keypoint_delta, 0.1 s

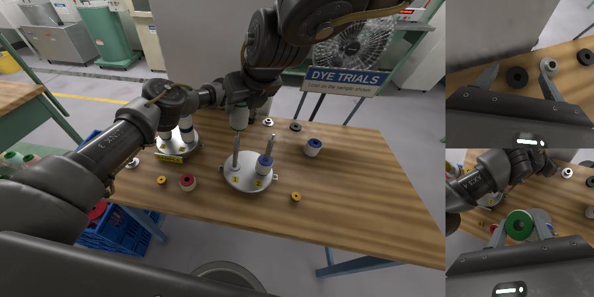R 44 260 374, -17 87 47, 94 0 33, 51. L 133 511 675, 47 70 53, 75 0 -66, 84. Base. Head 11 49. Camera 558, 0 75 66, 100 0 0

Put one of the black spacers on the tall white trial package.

R500507500504500502496499499 L501506500498501500498500500 B500500500
